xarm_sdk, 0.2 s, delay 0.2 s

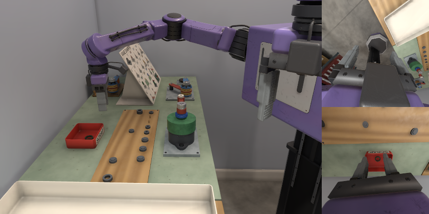R 571 -373 134, 0 0 -100, 25 97 0, 45. L 374 282 333, 0 0 -100, 38 -92 0, 94. Base. Camera 660 511 500, -30 -86 -41, -94 34 -3
right.set_servo_cartesian([570.7, -373.0, 133.9, -179.9, 0.1, 165.6])
right.set_gripper_position(403)
left.set_servo_cartesian([374.5, 282.1, 333.1, -179.8, -0.1, 22.5])
left.set_gripper_position(850)
base.move(0.0, 0.0, 0.0)

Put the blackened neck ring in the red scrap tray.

finish()
